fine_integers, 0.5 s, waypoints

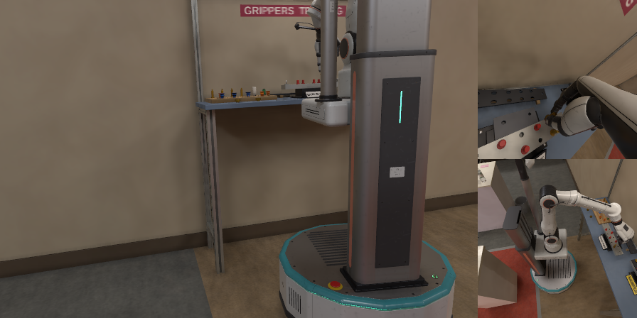R 596 -44 996, 3 -1 -100, 78 -63 3, 0, tips 31 52 177, 29 79 176, 8 57 91, -14 53 83, -30 53 78. Base. Camera -1203 552 934, 97 -7 -21, -9 -100 -5
59621,-4444,99626,28154,13440,404,0,3122,5229,17747,2928,7885,17613,755,5670,9080,-1355,5340,8344,-2998,5316,7780,0,0,0

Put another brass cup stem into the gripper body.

59260,-6733,97912,28257,13018,344,0,3369,7984,16687,2908,5997,16820,757,5672,9072,-1438,5256,8433,-2915,5282,7811,2,0,0
